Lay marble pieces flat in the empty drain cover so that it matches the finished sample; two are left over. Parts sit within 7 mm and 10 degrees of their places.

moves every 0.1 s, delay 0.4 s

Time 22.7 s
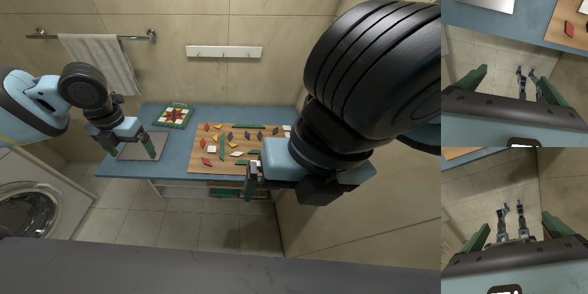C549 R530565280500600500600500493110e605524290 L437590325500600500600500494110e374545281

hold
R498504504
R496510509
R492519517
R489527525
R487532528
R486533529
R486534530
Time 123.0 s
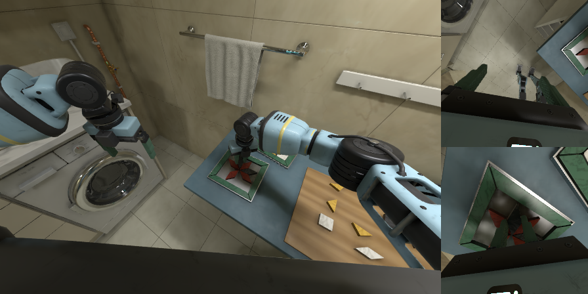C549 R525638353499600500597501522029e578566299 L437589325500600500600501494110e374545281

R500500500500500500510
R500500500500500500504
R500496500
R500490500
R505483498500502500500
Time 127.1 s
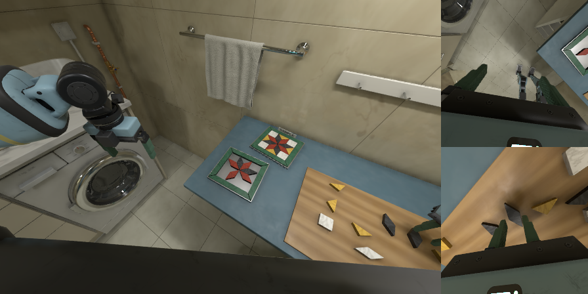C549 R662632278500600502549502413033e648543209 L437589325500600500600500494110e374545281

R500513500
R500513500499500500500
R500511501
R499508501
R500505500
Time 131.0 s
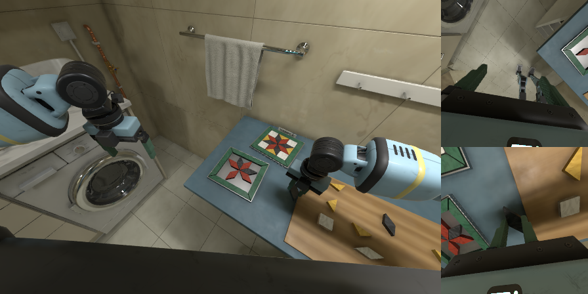C549 R566629316500600500576500435029e626560274 L437589325499600500600501494110e374545281

R453500518500495501500e459503526
R455502518500495501500e459504521
R460505516501496500500
R468507513501497500500
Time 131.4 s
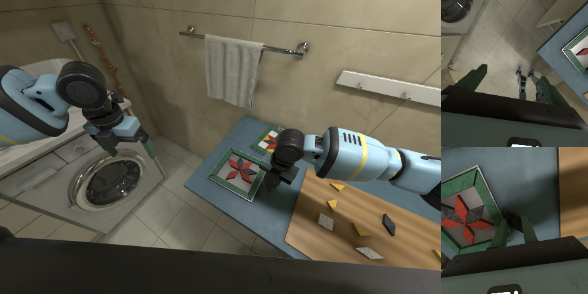C549 R543629325500600500580500441029e610562288 L437589324499600500600501494110e374545281

R478509508500497500500
R487506505
hold
hold
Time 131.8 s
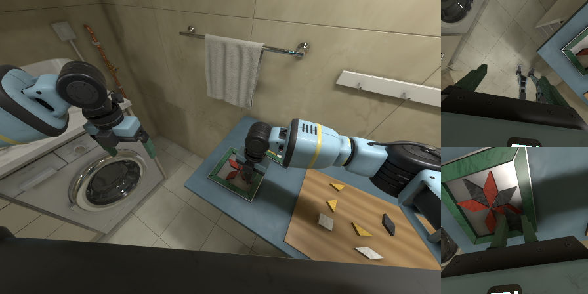C549 R527631331500600500584500445029e593565296 L437589325499600500600501494110e374545281

hold
R500500500
hold
hold
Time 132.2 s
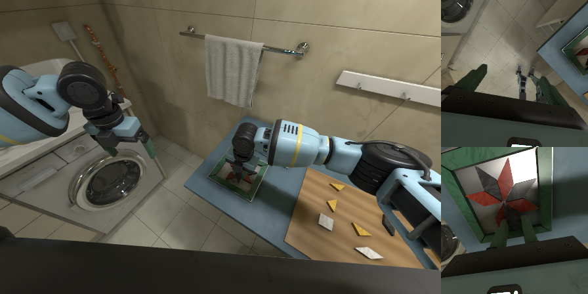C549 R522633333500600500585500447029e589566296 L437589325499600500600501494110e374545281

R500504499
R500508498
R500508499
R500506500
R500507501
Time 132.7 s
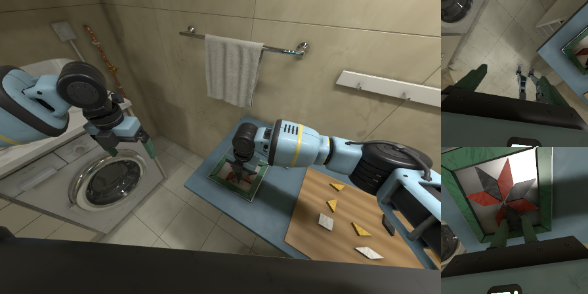C549 R522634333500600500585500447029e589566296 L437589325500600500600500494110e374545281

R500507502
R500505501
R500503500
R500502500
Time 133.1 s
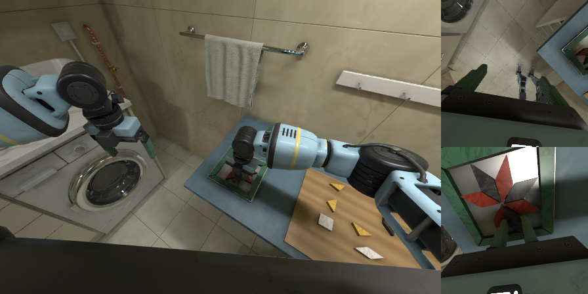C549 R522638333500600500585500447029e589568296 L437589325500600500600501494110e374545281

hold
hold
hold
R500500500500501500510
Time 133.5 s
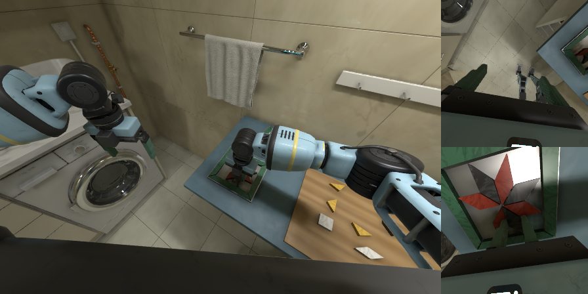C549 R522639333500600500585501447029e588569296 L437589325500600500600501494110e374545281

R500500500500501500504
R500496500500500500500
R500490500
R506483498
R514478495e518486499
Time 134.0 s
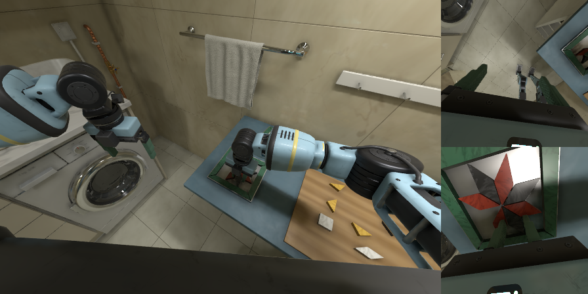C549 R522639333500600500584501446034e588569296 L437589325500600500600501494110e374545281

R527481491500501500500e529486493
R540490486500502500500e539491485
R547496483e545494479
R549500482499502500500e545496475
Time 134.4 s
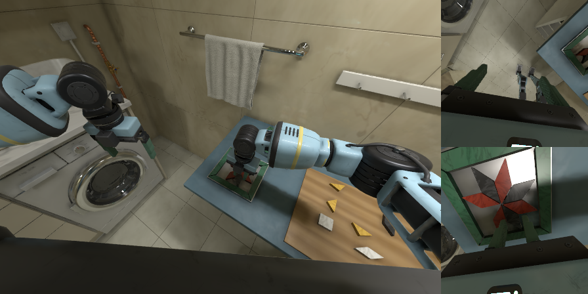C549 R525632332499600501585501447033e593565296 L437589325500600500600500494110e374545281

R549500482e542495473
R549500482500502500500
R549501482
R550500482499502500500
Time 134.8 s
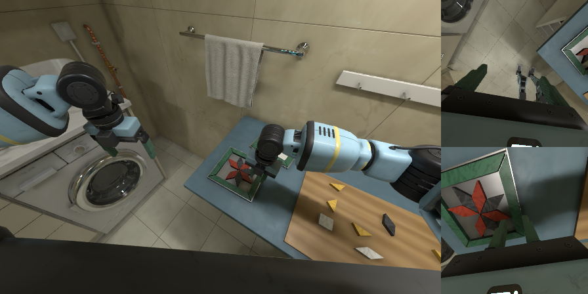C549 R547629324499600501583501444033e611562287 L437589324500600500600500494110e374545281

R549500482
R549500483500502499500e529490463
R549500483500502499500e526488462
R549500482500502500500
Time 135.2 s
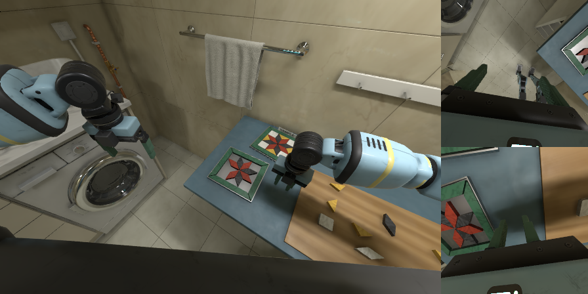C549 R569629316499600501581501442033e628559272 L437589324500600500600500494110e374545281

R549500482
R549500482499502500500
R548500482
R549500482500502499500
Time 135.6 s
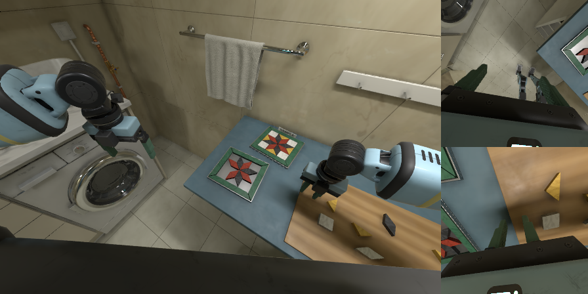C549 R590629308499600501580501440033e640555254 L437589325500600500600500494110e374545281

R550500483500502499500
R549500483500502500500
R549500482500502500500
R549500482
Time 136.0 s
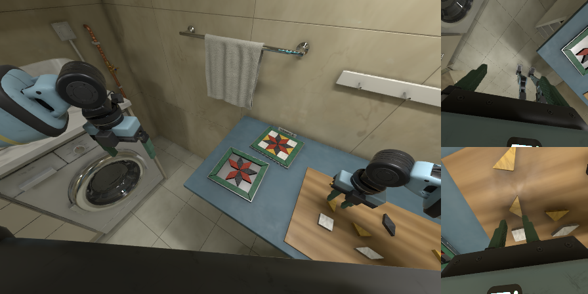C549 R609629301500600501578501438033e646551236 L437589325500600500600500494110e374545281

R547501483500502500500
R543502484
R535504488500501499500
R524506492500501499500
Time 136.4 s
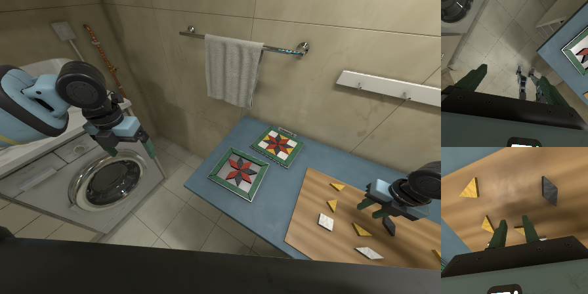C549 R634629293500600501577501436033e648547222 L437589325500600500600500494110e374545281

R513506495
R505503498
hold
hold
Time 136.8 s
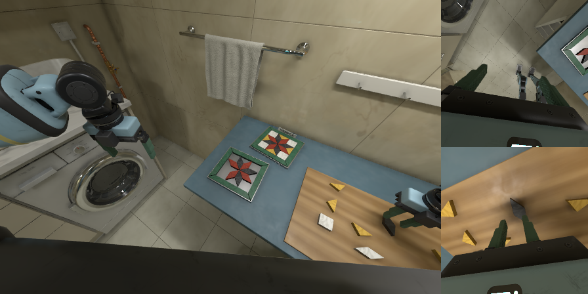C549 R647631288500600501575501434033e648545216 L437589325500600500600500494110e374545281

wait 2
R500507501500500500508
R500513501
R500514501
R500512500
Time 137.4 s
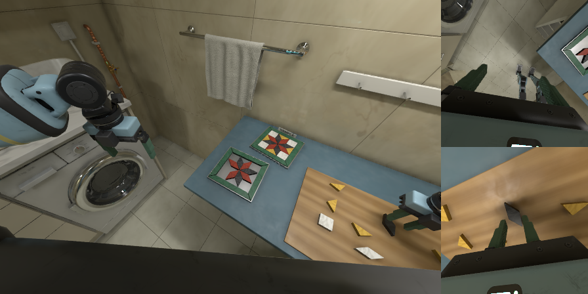C549 R648632287500600501575501434033e648545216 L437589325500600500600501494110e374545281

R500508500
R500505500
hold
hold
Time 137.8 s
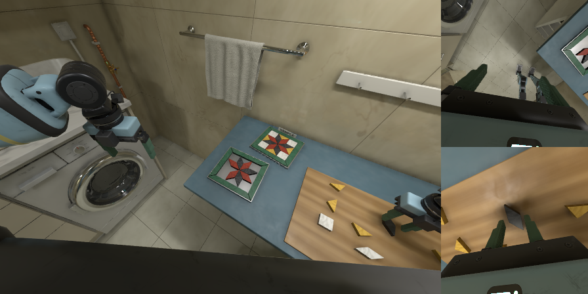C549 R648637288500600501575501434041e648546219 L437589324500600500600501494110e374545281

hold
R501500500500500500484
hold
R500500500
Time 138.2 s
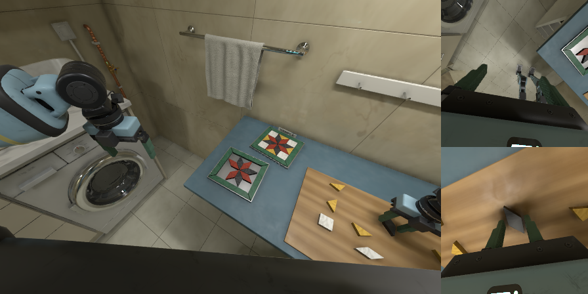C549 R648639288500600501575501434041e648547219 L437589325500600500600501494110e374545281

hold
R500496500
R500488500500500500494
R495482502500498500500
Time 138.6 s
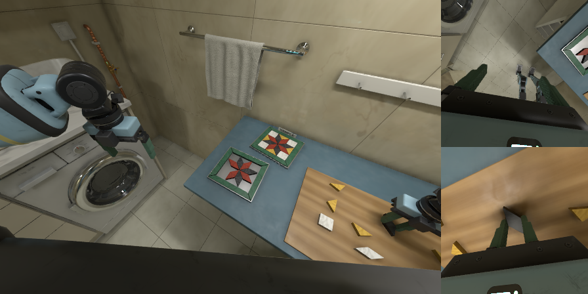C549 R648639288500600501575501434029e648547219 L437589325500600500600501494110e374545281

R485478505500495501500
R473482511500491501500
R461492517499486500500
R454499521499483500500
R452500521500482500500
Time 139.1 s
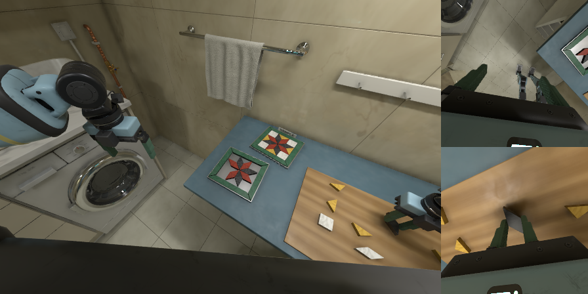C549 R646633288500600501577501436029e648545217 L437589325499600500600501494110e374545281

R452500520501482500500e496507532
R451500520500482500500e494507536
R451499521500482500500e492507538
R451501520500482501500
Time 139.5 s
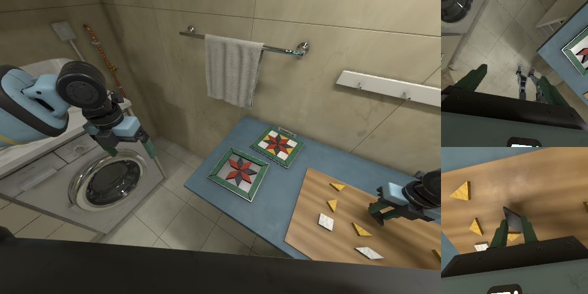C549 R626629297500600501590501457029e648549227 L437589324499600500600501494110e374545281

R452500521500482501500
R452500520500482500500
R452500520501482500500
R452500521500482501500e478506541
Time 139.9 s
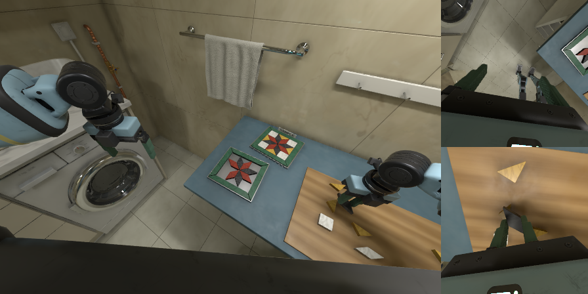C549 R607629305500600501598500480029e644552243 L437589324499600500600501494110e374545281

R452500521500483500500
R452499521500483500500
R452500520500482500500
R452500520501482500500
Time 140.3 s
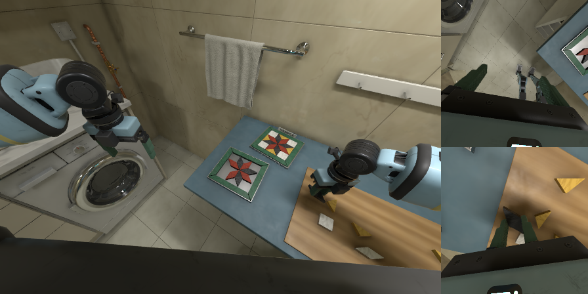C549 R583629315499600500599501511029e636556261 L437589324499600500600501494110e374545281

R452500520501482500500e464502534
R451500520500482501500e461501532
R451500521500482501500e459502529
R452500521501482500500
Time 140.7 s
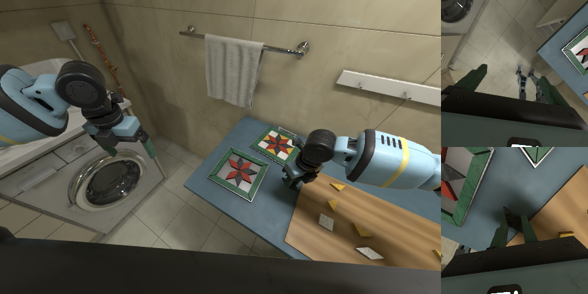C549 R564629323499600500594501535029e623559278 L437589324499600500600501494110e374545281

R452499520501483500500
R452499520501483500500
R454502519500483500500
R458506518500484500500
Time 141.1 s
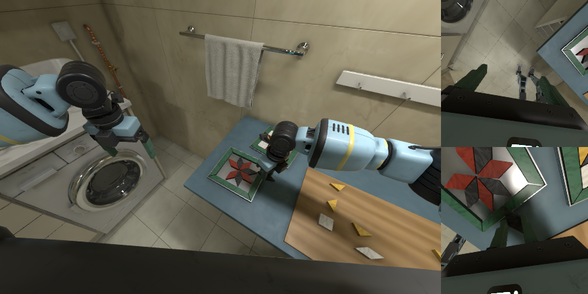C549 R543630332499600500581501559029e604560291 L437589325499600500600501494110e374545281

R466508515501487500500e462502509
R477508510501491500500
R488505505
R496502502
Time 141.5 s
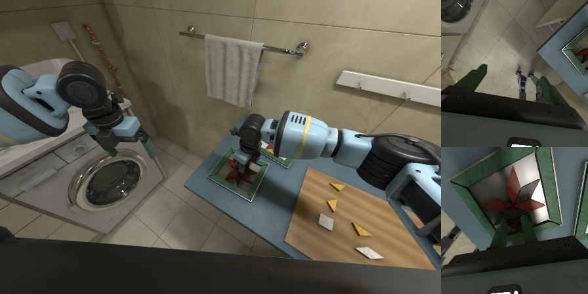C549 R522630341499600499563501578029e584562299 L437589325499600500600501494110e374545281

R500501501500499500500
hold
R500500499500500500500
hold
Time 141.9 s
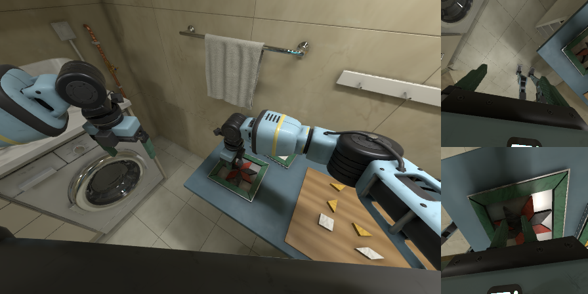C549 R513633344499600500554501584029e576563300 L437589324499600500600501494110e374545281

hold
hold
R499504501
R498507501
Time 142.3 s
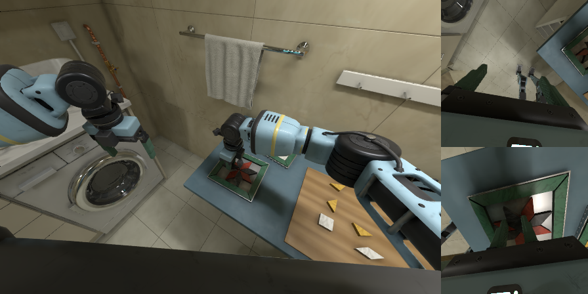C549 R513633344499600500553501585029e576563300 L437589324500600500600500494110e374545281

R498508500
R500507500
R501507500
R502506500
R501505499
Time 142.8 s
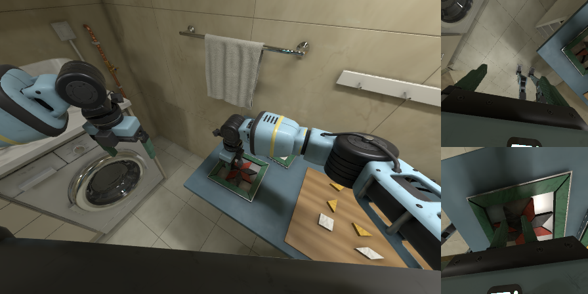C549 R513635345499600500553501585029e575564300 L437589324500600500600501494110e374545281

R500503500
R500502500
hold
hold
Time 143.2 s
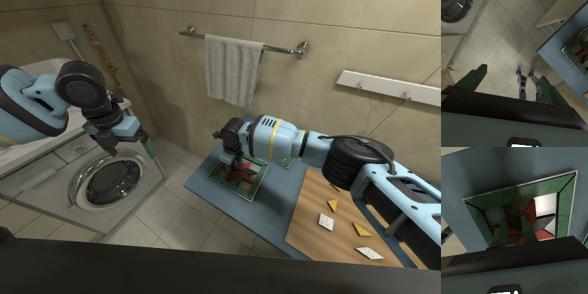C549 R513638345499600500553501585029e575565300 L437589324500600500600501494110e374545281

hold
R500500500500500500510
R500500500500500500504
R500496500
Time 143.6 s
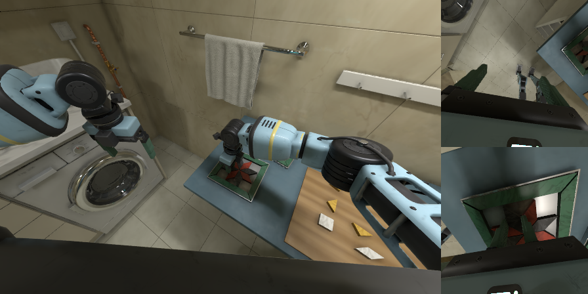C549 R513638344499600500553501585029e574566300 L437589324500600500600501494110e374545281

R500489500
R504483498500498500500
R512479495500495500500
R522481491500490500500e527486498
R532490487500485500500e536489494
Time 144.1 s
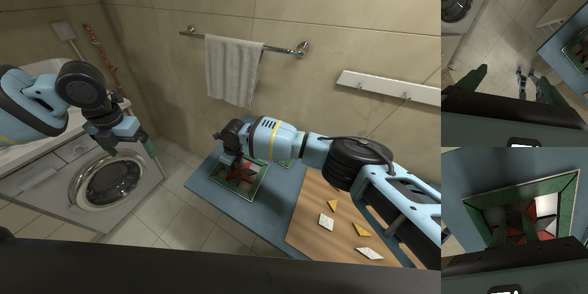C549 R513636344499600500553501585033e575565300 L437589324500600500600500494110e374545281

R538498484499483500500e540494490
R540501483499482500500
R539500484500481500500
R540500483500481500500
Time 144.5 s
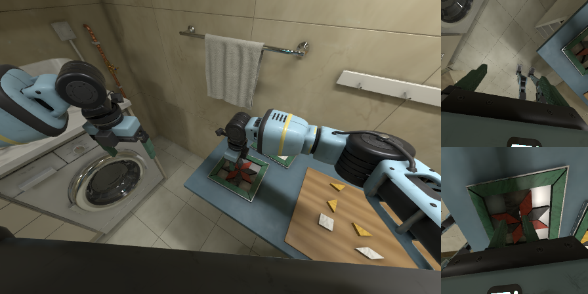C549 R520629342499600501543500590033e587560299 L437589325500600500600500494110e374545281

R540500483499482500500
R540500483499482500500
R540500483500482499500e533492478
R540500483500482499500e531491477
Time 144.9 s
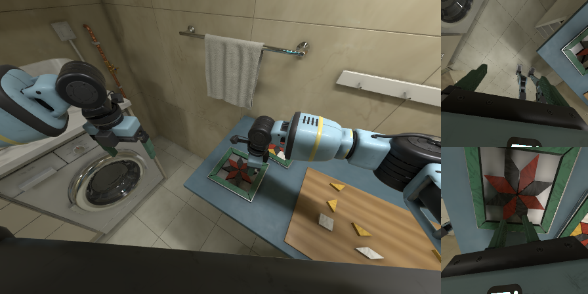C549 R540629333499600501513500599033e604558292 L437589324500600500600500494110e374545281

R539500483500482500500e530493475
R540501483499481500500
R540500484499481500500
R540500484500482500500
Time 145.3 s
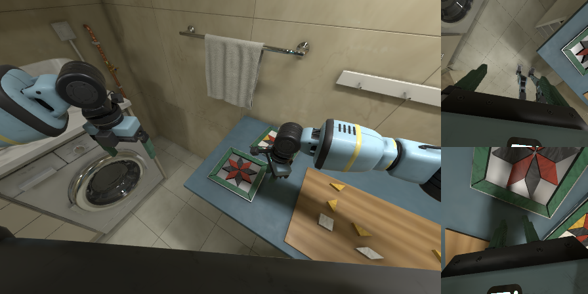C549 R555629327499600501488499599033e619556282 L437589325500600500600500494110e374545281

R539500483500482500500
R540500483500482499500
R540500483500482499500
R539500483500481500500
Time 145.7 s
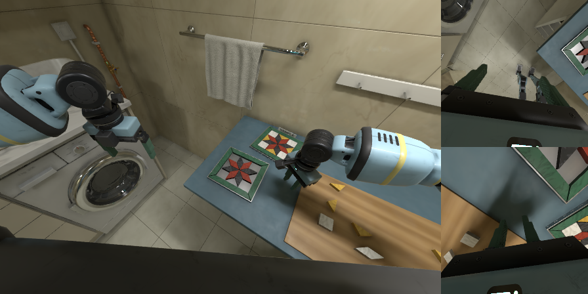C549 R575629318499600500458499591033e632554269 L437589325500600500600500494110e374545281

R538501484500482500500e515492469
R535503485499484499500
R528504489500487499500
R519506492500491500500
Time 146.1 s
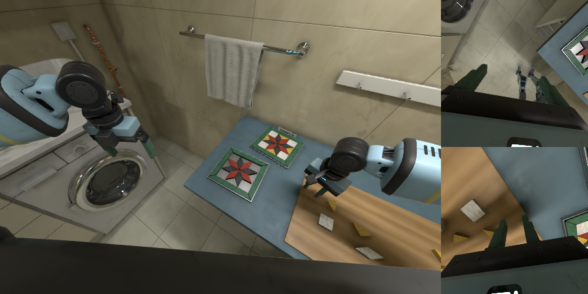C549 R591629312500600501437499578033e641552254 L437589325500600500600500494110e374545281

R511506495500495500500
hold
hold
hold
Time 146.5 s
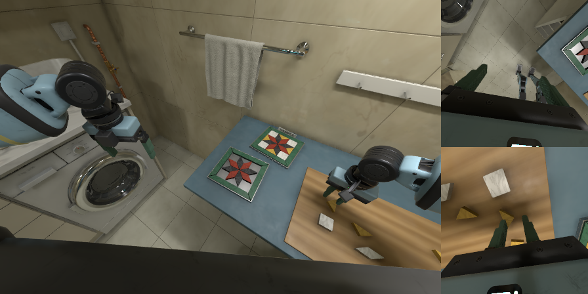C549 R604631306500600501421499561033e644550244 L437589324500600500600500494110e374545281

hold
hold
R500506501500500500507
R501513502
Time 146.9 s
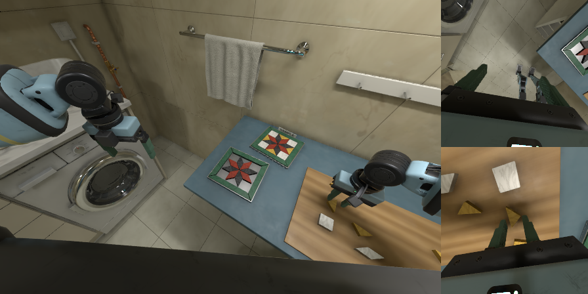C549 R606632305500600501419500559033e645550243 L437589324500600500600501494110e374545281

R501514501499500501500
R500511500
R500507500
R500504500
R500502500
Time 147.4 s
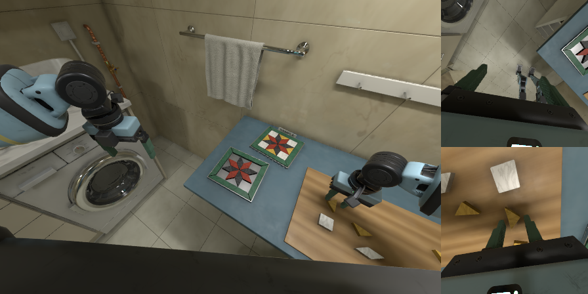C549 R607635306500600500419500559040e644551245 L437589324500600500600501494110e374545281

hold
hold
R500500500500500500484
hold
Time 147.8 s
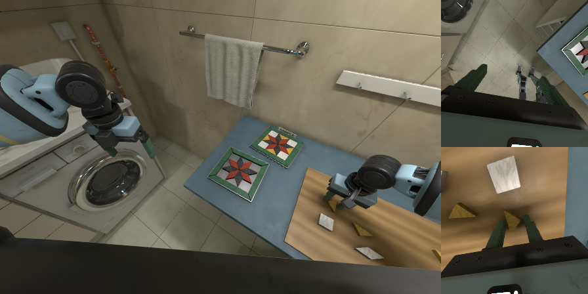C549 R607638306499600500419499559040e644552245 L437589324500600500600500494110e374545281

hold
hold
R500499500
R500493500500500500495
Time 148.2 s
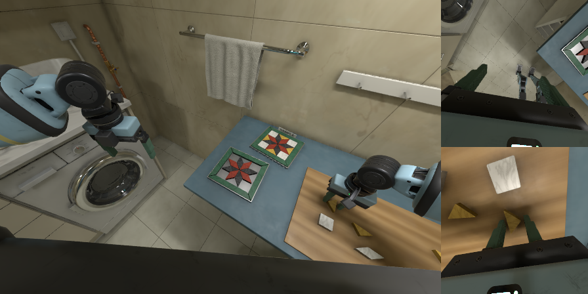C549 R607638306499600500419499559027e644552245 L437589324500600500600500494110e374545281

R499485500500501500500
R492479502500504500500
R484479504500508500500
R473487507500512499500
R465496510500516500500e490500526
